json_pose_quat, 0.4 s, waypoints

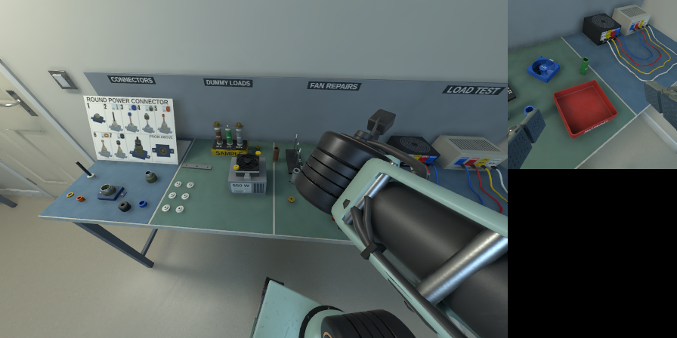R 334 23 303, 72 -39 -57, -18 -90 39, 129. Camera -6 166 589, 64 27 -72, 38 -92 0
{"arm": {"position": [0.334, 0.023, 0.303], "rotation": [0.219, 0.887, -0.003, 0.407], "gripper": 0.129}}

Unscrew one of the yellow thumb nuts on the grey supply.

{"arm": {"position": [0.351, 0.077, 0.297], "rotation": [0.103, 0.903, -0.201, 0.365], "gripper": 0.113}}
